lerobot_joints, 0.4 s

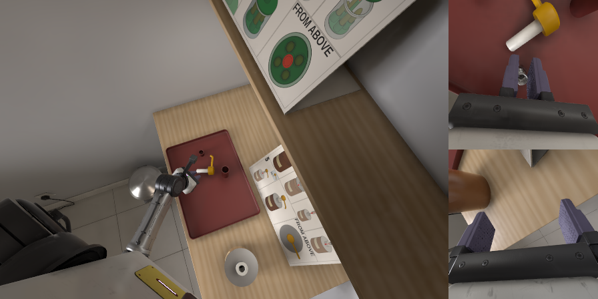R joints -41 2 32 115 65 -79 128, 151 -326 113, 37 56 -74, 37 -82 -44, 94. L joints -25 -9 13 108 14 -54 147, 307 246 53, 51 -10 -86, -20 -98 0, 16. Torso joints 730. Base. Head 33 69. Camera 207 30 893, 31 20 -93, 54 -84 0
{"right_j1.pos": -40.9, "right_j2.pos": 2.1, "right_j3.pos": 31.8, "right_j4.pos": 114.6, "right_j5.pos": 65.0, "right_j6.pos": -79.1, "right_j7.pos": 127.6, "right_grip.pos": 100, "left_j1.pos": -24.8, "left_j2.pos": -9.0, "left_j3.pos": 12.9, "left_j4.pos": 107.9, "left_j5.pos": 13.8, "left_j6.pos": -54.5, "left_j7.pos": 146.8, "left_grip.pos": 17, "t1.pos": 729.8, "forward.pos": 0.0, "left.pos": 0.0, "turn_left.pos": 0.0, "pan.pos": 32.8, "tilt.pos": 68.7}

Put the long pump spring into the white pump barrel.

{"right_j1.pos": -40.9, "right_j2.pos": 2.2, "right_j3.pos": 31.9, "right_j4.pos": 114.7, "right_j5.pos": 65.0, "right_j6.pos": -79.2, "right_j7.pos": 127.6, "right_grip.pos": 100, "left_j1.pos": -28.0, "left_j2.pos": -9.5, "left_j3.pos": 9.8, "left_j4.pos": 120.6, "left_j5.pos": 12.5, "left_j6.pos": -64.4, "left_j7.pos": 147.2, "left_grip.pos": 0, "t1.pos": 729.6, "forward.pos": -0.1, "left.pos": -0.2, "turn_left.pos": 0.0, "pan.pos": 32.8, "tilt.pos": 68.7}
